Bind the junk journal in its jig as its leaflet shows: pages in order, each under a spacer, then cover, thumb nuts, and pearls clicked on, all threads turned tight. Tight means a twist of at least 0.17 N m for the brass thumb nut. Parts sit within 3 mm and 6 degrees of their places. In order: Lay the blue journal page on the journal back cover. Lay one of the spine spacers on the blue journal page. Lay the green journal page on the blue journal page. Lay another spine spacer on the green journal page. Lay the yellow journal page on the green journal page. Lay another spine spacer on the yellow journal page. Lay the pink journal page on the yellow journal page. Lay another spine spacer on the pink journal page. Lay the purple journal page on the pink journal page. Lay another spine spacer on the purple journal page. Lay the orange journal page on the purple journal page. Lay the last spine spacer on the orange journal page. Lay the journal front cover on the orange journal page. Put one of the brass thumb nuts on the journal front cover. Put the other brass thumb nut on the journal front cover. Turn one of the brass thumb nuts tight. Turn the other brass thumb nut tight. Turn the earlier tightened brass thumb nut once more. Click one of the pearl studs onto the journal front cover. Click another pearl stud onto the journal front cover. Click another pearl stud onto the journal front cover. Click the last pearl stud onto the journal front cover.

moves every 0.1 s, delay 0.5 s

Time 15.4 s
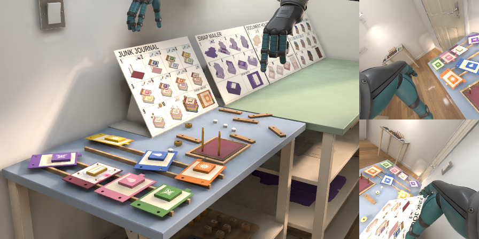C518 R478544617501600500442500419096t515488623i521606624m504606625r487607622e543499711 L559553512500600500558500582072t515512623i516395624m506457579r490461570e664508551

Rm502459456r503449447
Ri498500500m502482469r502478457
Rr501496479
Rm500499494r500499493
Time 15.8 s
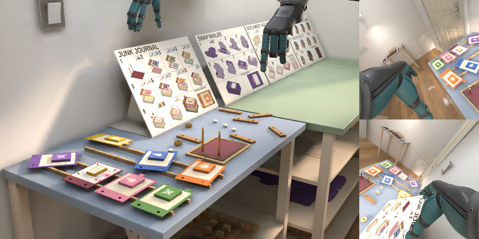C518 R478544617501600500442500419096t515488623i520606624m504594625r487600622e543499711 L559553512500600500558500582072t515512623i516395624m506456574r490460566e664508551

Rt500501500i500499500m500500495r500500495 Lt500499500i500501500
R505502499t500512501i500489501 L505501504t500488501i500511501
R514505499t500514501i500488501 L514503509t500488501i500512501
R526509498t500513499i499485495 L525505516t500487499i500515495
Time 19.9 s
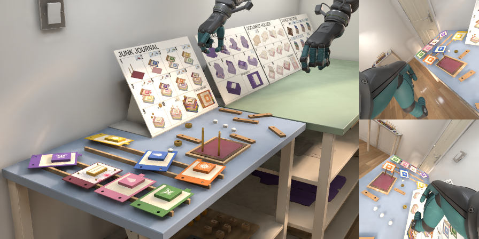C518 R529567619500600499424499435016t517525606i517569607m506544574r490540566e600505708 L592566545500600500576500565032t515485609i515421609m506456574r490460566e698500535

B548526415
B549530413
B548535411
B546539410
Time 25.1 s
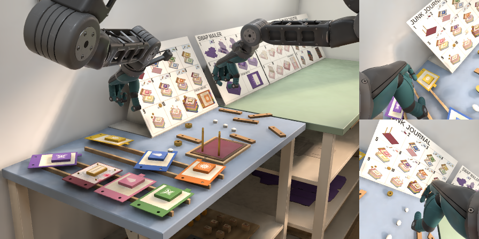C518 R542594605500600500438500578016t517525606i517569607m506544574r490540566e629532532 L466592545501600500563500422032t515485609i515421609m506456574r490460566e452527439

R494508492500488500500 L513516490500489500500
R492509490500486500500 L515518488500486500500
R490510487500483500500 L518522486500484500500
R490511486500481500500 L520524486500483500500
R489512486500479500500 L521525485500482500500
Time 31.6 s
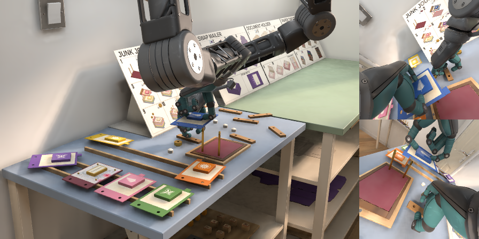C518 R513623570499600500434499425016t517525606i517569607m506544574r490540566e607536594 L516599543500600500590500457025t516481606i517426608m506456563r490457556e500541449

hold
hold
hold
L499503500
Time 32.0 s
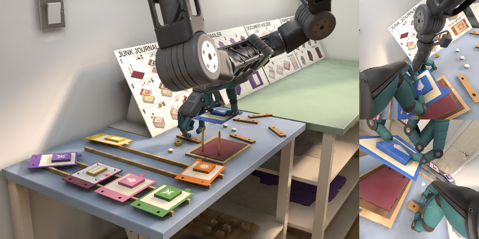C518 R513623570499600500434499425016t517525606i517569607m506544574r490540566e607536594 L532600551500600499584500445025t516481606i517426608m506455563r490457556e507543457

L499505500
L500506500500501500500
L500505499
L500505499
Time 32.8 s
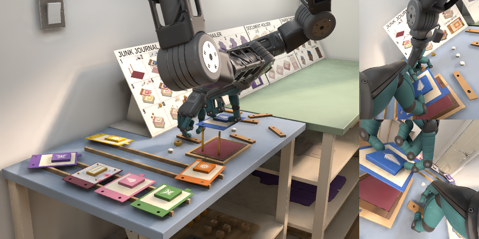C518 R513623570499600500434499425016t517525606i517569607m506544574r490540566e607536594 L533604551500600499583499444025t516481606i517426608m506455563r490457556e507543459

L500503500
hold
hold
hold
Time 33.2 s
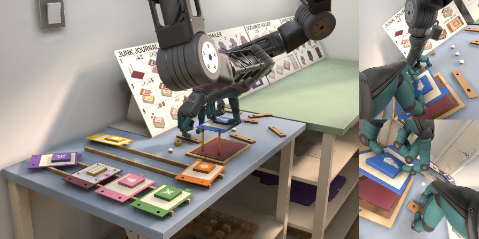C518 R513623570499600500434499425016t517525606i517569607m506544574r490540566e607536594 L533606551500600499583499444025t516481606i517426608m506455563r490457556e507543459

R499505498 L501511500
R498509497 L501521500
R498507497 L500527500
R499503499500499500500 L500526500
R500503500 L500526501
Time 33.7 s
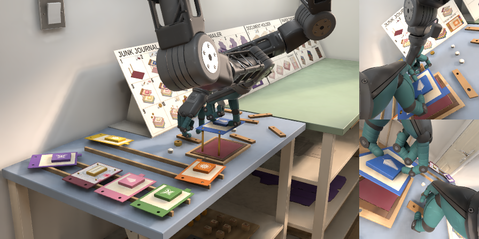C518 R513623570499600500434499425016t517525606i517569607m506544574r490540566e607536594 L533607551500600499583499444025t516481606i517426608m506455563r490457556e506543459

R500505500 L500524501
R500506500 L500517500
R500505500 L500509499
L500503500
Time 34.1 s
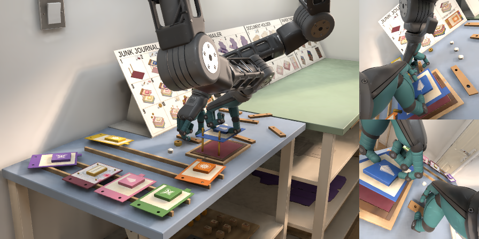C518 R512626569499600499434499425016t517525606i517569607m506544574r490540566e606537593 L533614551500600499583500444025t516481606i517426608m506455563r490457556e507544461

hold
Ri500500501 L500501500
hold
Rt500505500i500496501 Lt500497499i500504499
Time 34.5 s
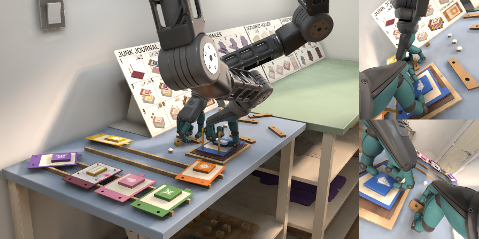C518 R512627569499600499435499424016t517525606i517569607m506544574r490540566e605537593 L533623551500600499583500444025t516481606i517426608m506455563r490457556e507544464

Ri500495500 Lt500499500i500501500
Lt500501500i500499500
Ri501495500 Lt499503501i500497500
Rt500501500i500495500 Lt499505503i499495502
Rt500502500
Rt500499500i500500499
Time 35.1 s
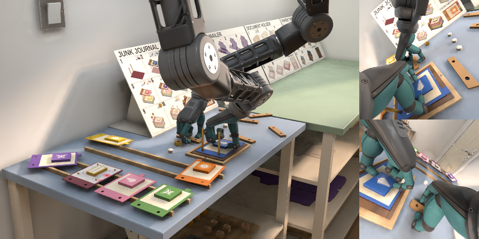C518 R512628568499600499435499424013t517527606i517567608m506543574r490540566e605538592 L533624551500600500583500444025t516481606i517426607m506455563r490457556e507544464

Rt500502498i500498498m500500498r500500498 Lt500504502
Rt501503498i501497498m500500497r500500497 L500502499t500504502i500498501
Rt501504498i501496499m500500497r500500497 L500498499e497501500
Rt501503499i501496499m500500497r500500497 L500493499t500504502e496501498
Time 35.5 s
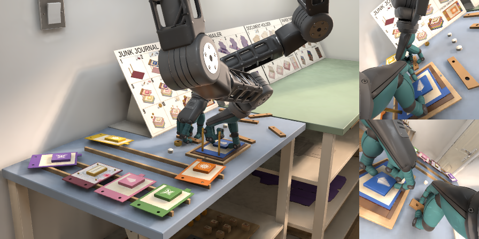C518 R512628569499600499435499424008t517529607i518562608m506543574r490540566e605538592 L533624552500600500583500444029t516483608i516423608m506455563r490457556e507544464

Rt500503499i500495499m500500497r500500497 L500483499t501503502
Rm500500497r500500497 L500472500t501499499m500501504r500502504
R500498500m500500497r500500497 L500462499m500501507r500503506
R500496500 L498457495t500498498m500502507r500503507
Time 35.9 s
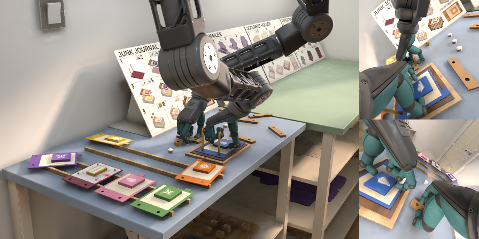C518 R512628569499600500435499424007t518531606i518562607m506543572r490540564e605538592 L533624552500600499583499444032t515485609i516421609m506455563r490457556e507544464

R500492500i501495498m500500497r500501497 L490464481m500500506r500501506
R500488500 L483477466m500500504r500500504e480492465
R499482499m500500497 L477493455m500499503e472489460
R500477498m500501498r500501499 L476504452r500500501e469486461
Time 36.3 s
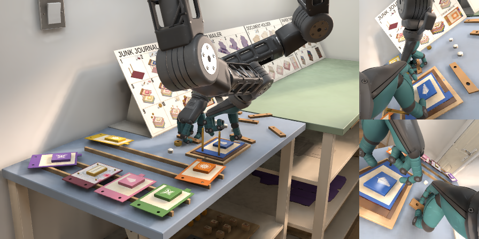C518 R512628569499600499435499424007t518531606i518562608m506544568r490540560e605538592 L533615551500600499583499444034t516487610i516420609m506456565r490458558e506544462

R502475495 L476511451r500500501e469484462
R505475490500499499500 L476513451m500500501e469482465
R507477485 L476513451e469479468
R508479481500498500500 L476512452e469477471
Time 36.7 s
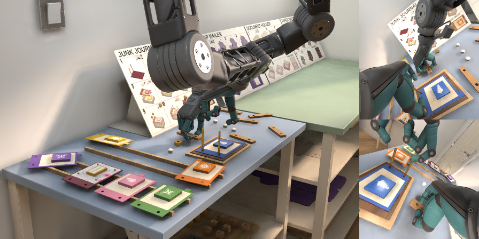C518 R512624569499600500435499424007t518531606i518562608m506544565r490541557e606537593 L528602542501600500583499444033t516486609i516420609m506457573r490460565e503542452

R509483478500498500500 L476513452e469476474
R510486477500498500500 L477513451e470476476
R511488476500498500500 L476512451
R512489476500498500500 L476512451500500500500
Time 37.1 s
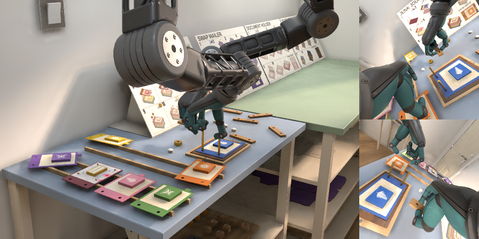C518 R514614566500600500435500424007t518531606i518562608m506544563r490542556e610535595 L518607522500600500583500444033t516486609i516420609m506456574r490460566e490536436

R511489475499498500500 L476512452
R511489475499498500500e508501490 L477512453
R511490475500498500500 L480510459
R511491475500498500500 L483509465
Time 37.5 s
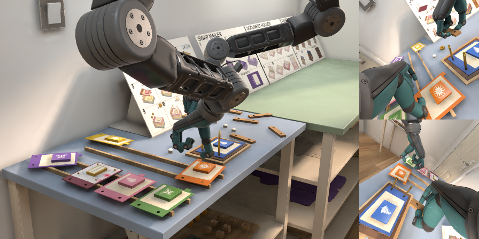C518 R517607557500600500437500422007t518531606i518562608m506544563r490542556e614533594 L508612502500600500583500444033t516486609i516420609m506456574r490460566e477526425

R511493475500497500500 L488507476
R511497477 L492504485
R509504482 L497502492
R505509489500499499500
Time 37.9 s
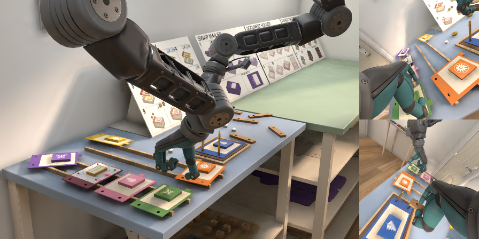C518 R522602547499600499440499420007t518531606i518562608m506544563r490542556e618533591 L498617483500600500582500443033t516486609i516420609m506456574r490460566e466515419

R502509495
R500506499
R500503500
hold
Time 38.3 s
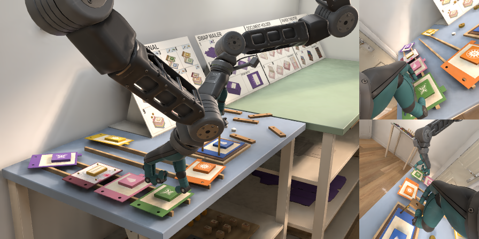C518 R526600537499600500442499419007t518531606i518562608m506544563r490542556e621534588 L494619474500600500583500444033t516486609i516420609m506456574r490460566e462511417

hold
hold
R500504501500498500500
R500507501500496500500
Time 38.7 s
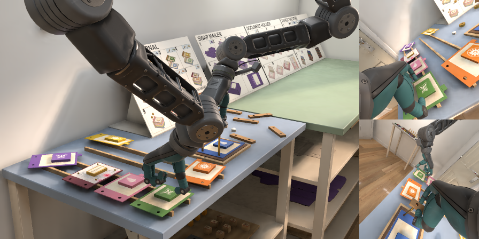C518 R527603535500600500443500418007t518531606i518562608m506544563r490542556e621535586 L494619474500600500583500444033t516486609i516420609m506456574r490460566e461510417

R500508501
R500505500
R500504499
R500504500
R500504500
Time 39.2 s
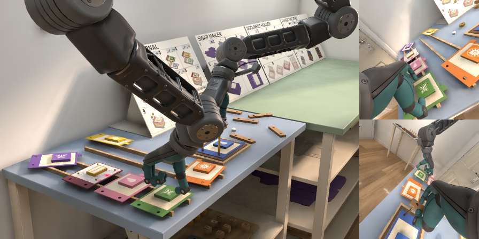C518 R527605535500600500444500417007t518531606i518562608m506544563r490542556e620535586 L494619474500600500583500444033t516486609i516420609m506456574r490460566e461510417

R500503500
hold
hold
hold
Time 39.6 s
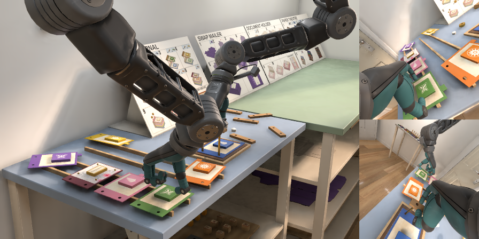C518 R527607535500600500446500416007t518531606i518562608m506544563r490542556e619535586 L494619474500600500583500444033t516486609i516420609m506456574r490460566e461510417

R500510500 L500505500501500500500i500501500
R500521500 L499510501
R500526500 L499511501
R500525500 L500508500
R500525500 L500506500
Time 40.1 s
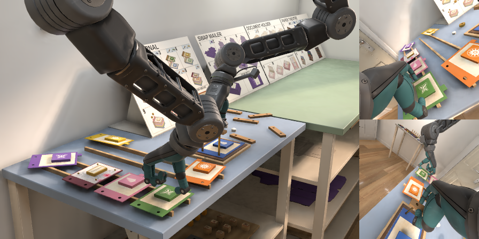C518 R527608535500600500446500416007t518531606i518562608m506544563r490542556e619535586 L494619474500600500583500444033t516486609i516420609m506456574r490460566e461510417

R500524500t499502499i501494497m500501499r500501499 L500505500
R500518501
R500510500
hold
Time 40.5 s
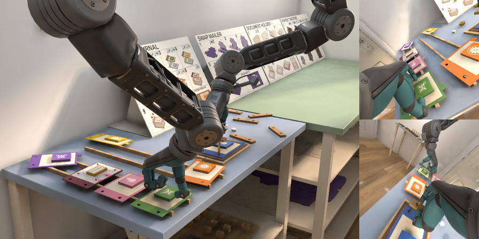C518 R527614535500600500446500416007t518531606i518562608m506544563r490542556e617536585 L494622474500600501583501444032t516486609i516421609m506456574r490460566e463512417

hold
Li500499500
hold
Ri501496498 Lt501496498i501504498
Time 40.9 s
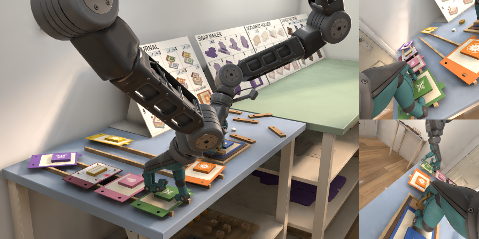C518 R527624535500600500446500416007t517531606i518562608m506545562r490543556e615538584 L494624474500600501583501444032t516486608i516421609m506456574r490460566e463513418

Rt500501500i500499500 Lt501495498i501505499
Rt500499500i500501500
Rt500496500i500503500 Lt500495499i500505500
Rt499494500i499505500 Lt499500500i500505500
Rt499493501i499507500m500499505r500498504 Lt500498500i500502500m500500499
Ri499504500m500499506r500499505 Lt501496499i501503499m500500497r500500497
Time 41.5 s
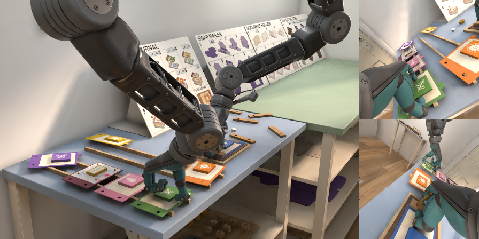C518 R527625535500600500446500416008t517531607i518562607m506545562r490543555e614538583 L494624474500600501583501444029t516484607i516423608m506456574r490460566e463513418

Rt500496500m500500506r500500507 Lt501495499
Rm500500506r500499506 Lt500494499i500505499m500500497r500500497
R501496502m500499505r500499505 L501496501m500500497r500500497
R501490502m500499504r500498503 L501492501m500500497
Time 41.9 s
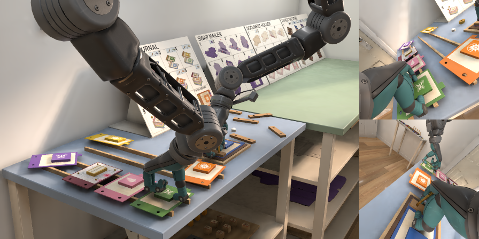C518 R527625535500600500446500416014t517526606i517566608m506545562r490543555e615538583 L494624474500600501583501444026t516482607i516426608m506456574r490460566e463513418

R500480501t500499500 L503486505i501505498m500500497r500500497e493496500
R499471499t500502500m500500501 L505481510
R499460500m500500501 L510481522m500500497r500499497
R500453502 L516484533
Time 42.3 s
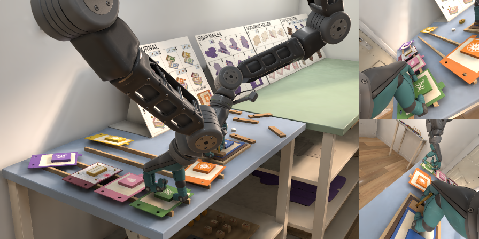C518 R527624535500600500446500416017t517524606i517569608m506544571r490541564e614538583 L494624474500600501583501444025t516481606i516426608m506456571r490460563e463513418

R502452512 L521485542t501495499m500500497r500499498
R506460525 L522484545
R510479540e515480523 L523484546m500499498r500499498
R512498550 L523484547
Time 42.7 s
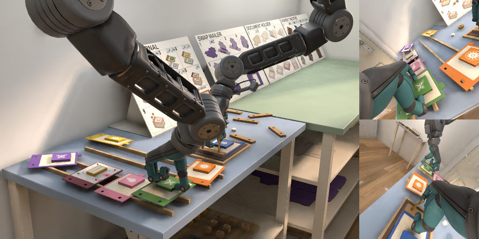C518 R527615535500600500446500416018t517523606i517569608m506544574r490540566e617537585 L495618477500600501582501443024t516481607i517426607m506456567r490460559e462511418

R513511555 L523485546
R513515556 L523484546e527524521
R513516556 L522484546e527524524
R513516556 L522484546e529523526
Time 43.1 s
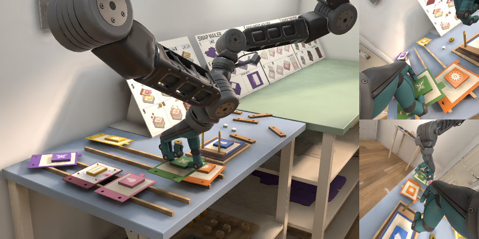C518 R529597542500600500446500416017t517524607i517569608m506544574r490540566e622532591 L504611493500600501583500444025t516481607i517426607m506456564r490458557e468517419

R514516556500499500500 L523485545e531522528
R514515555 L523484545e531520530
R513515555 L523484546e531518533
R513515555 L522486546e530516536
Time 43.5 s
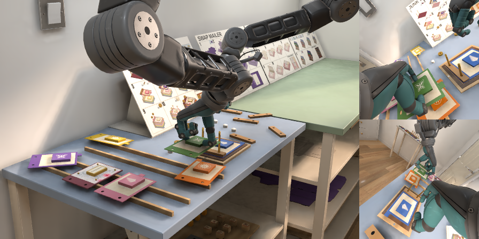C518 R534601564500600500446500416017t517524607i517569608m506544574r490540566e627523600 L513605512500600500583500444025t517481607i517426607m506455563r490458556e480527426

R513515555 L522492545
R513515555 L521499543
R513516555 L516510532
R513516555 L509518518
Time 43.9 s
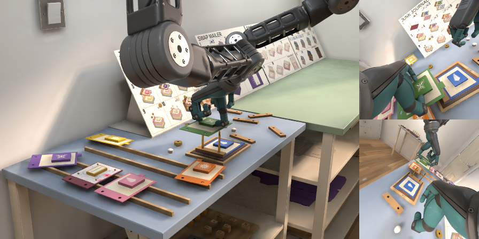C518 R540608586500600499446499416017t517524607i517569608m506544574r490540566e628517606 L522598531500600500583500444025t517481607i517426607m506455563r490458556e492536437

R512516554500500501500 L502518506
R512515553 L501512502501500499500
R512513547
R509510539
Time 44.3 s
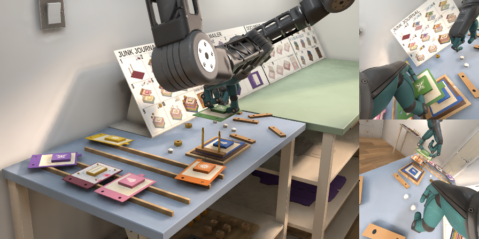C518 R545614609500600499446499416017t517524607i517569608m506544574r490540566e626516608 L532596549500600500583500444025t517481607i517426607m506455563r490458556e505542452

R507508527
R504505518
R502503509
R501501504
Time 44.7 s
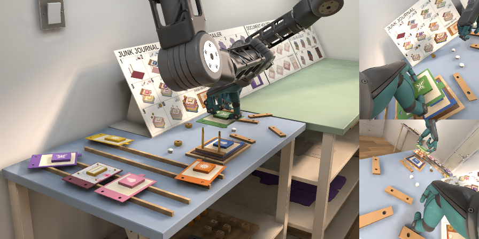C518 R551620631498600499446498416017t517524607i517569608m506544574r490540566e619519610 L533602552501600501583500444025t517481607i517426607m506455563r490458556e507543458

hold
hold
L500503500
L500505500
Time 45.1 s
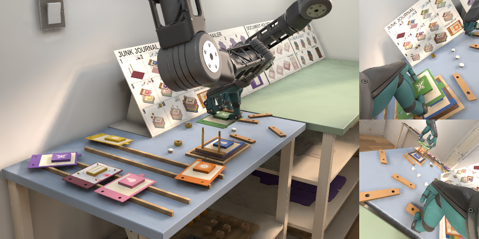C518 R553623641499600499446498416017t517524607i517569608m506544574r490540566e611522612 L533602552501600501583500444025t517481607i517426607m506455563r490458556e507543457

L500505500
L500505500
L500505500
L500505500
L500504501
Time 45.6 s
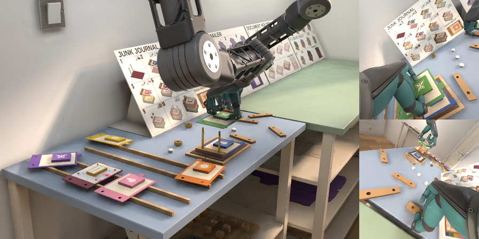C518 R553623642499600499446499416017t517524607i517569608m506544574r490540566e610522612 L533602552501600501583500444025t517481607i517426607m506455563r490458556e507543457

L500504500
L500503500
L500503500
hold
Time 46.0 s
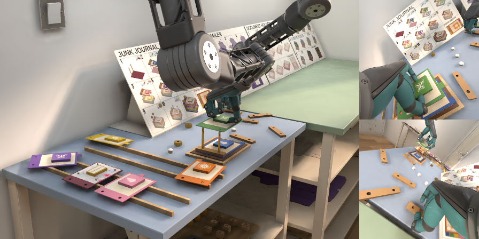C518 R553623642499600499446499416017t517524607i517569608m506544574r490540566e610522612 L533605552501600501583500444025t517481607i517426607m506455563r490458556e507543458

hold
hold
R500505499 L500509500
R501509499 L500518500
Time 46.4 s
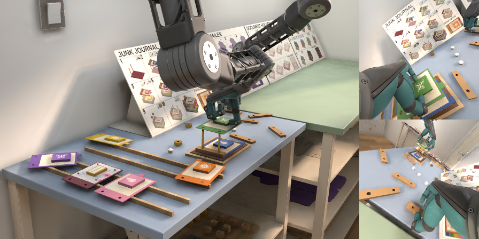C518 R553623642499600499446499416017t517524607i517569608m506544574r490540566e610522612 L533606552501600501583500444025t517481607i517426607m506455563r490458556e507543458

R500510499 L499523500e496503507
R500508501 L500522500
R500506501 L500522500500501500500
R500505500 L500521500
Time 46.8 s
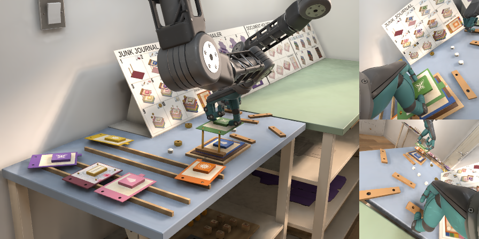C518 R553623642499600499446499416017t517524607i517569608m506544574r490540566e610522612 L533607552501600501583500444025t517481607i517426607m506455563r490458556e507543458

L500516500
L500509500
hold
hold
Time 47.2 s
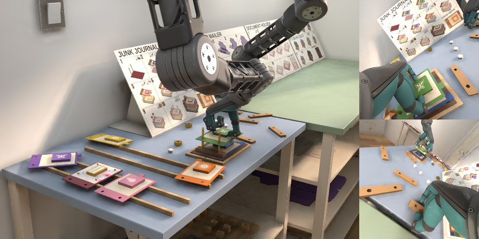C518 R553627642499600499446499416017t517524607i517569608m506544574r490540566e608523612 L533616552501600501583500444025t517481607i517426607m506455563r490458556e506544461

hold
Rt501504500i501495500 Lt499497499i500502500
Lt499500500i500501500
Lt498502501i500498500
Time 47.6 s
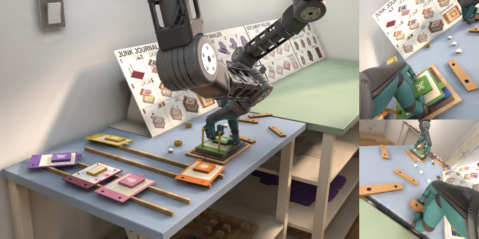C518 R553628642499600499446499416017t517524606i517569607m506544574r490540566e607524611 L533622552501600501582500443025t517481607i517426607m506455563r490458556e506545463

Rt500503500i500495500 Lt500505502i500496500
Lt500505503i500496501
Rt500502500i500495500 Li499497501
Rt500499499i500499499
Rt500502498i500498498m500500498r500501498 Lt500503502
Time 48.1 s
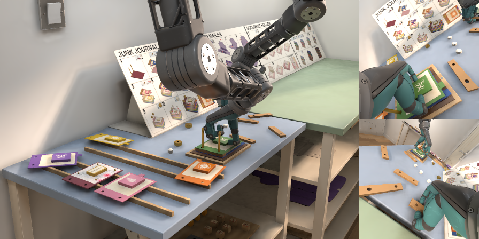C518 R553628642499600499446499416011t518528607i518565607m506544574r490540566e607524611 L533622552501600501582500443026t516481607i516426608m506455563r490458556e506545463

Rt500503498i501497498m500500497r500500497 Lt500504502
Rm500500497r500500497
R500498500t500503499i501495499m500500497r500500497 L501500499t500504502
R500495500t500503499m500500497r500500497 L501496499t500505502
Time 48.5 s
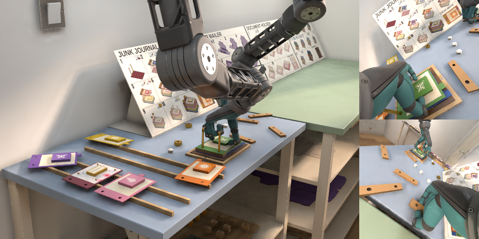C518 R553628642499600499446499416008t518529607i518561608m506544574r490540566e607524611 L533621552501600501582500443031t516484608i516421608m506455563r490458556e506545463

R500489497m500500497r500500497 L500488499
R498484491m500500497r500501497 L498478500t501500500i500499501m500500502r500501502
R495482479 L492471502500504500500t501498498m500501505r500501505
R492485466m500500497r500501498 L481470505499510499500t500497498m500502507r500502507
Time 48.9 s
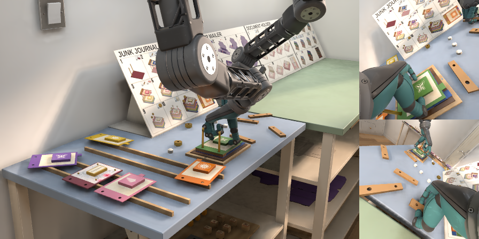C518 R553628642499600499446499416007t518530606i518562607m506544571r490540563e607524611 L533621552501600501582500443032t515485609i516421608m506455563r490458556e506545463

R489487454500501500500e526490495 L469475507498515499500m500501507r500502506e465502489
R487488448i501494497m500500497r500501498 L462483508498518499500m500500505r500501505
R487487446 L462490509498519499500m500499503
R487488445 L462493509498519499500m500500502
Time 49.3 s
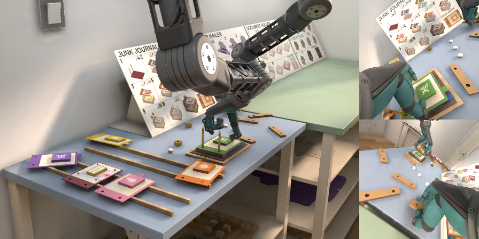C518 R553623639499600500446499416007t518531606i518562608m506544567r490541559e611522612 L533615552501600501582500443036t516488611i516421609m506455564r490458557e506544461

R487488446499501500500m500501499r500501499 L461494510499519499500r500500501
R487487446 L461494510499520499500m500500501
R487487446 L461494509498519500500
R487487445500501501500 L462493509498519500500e452490506
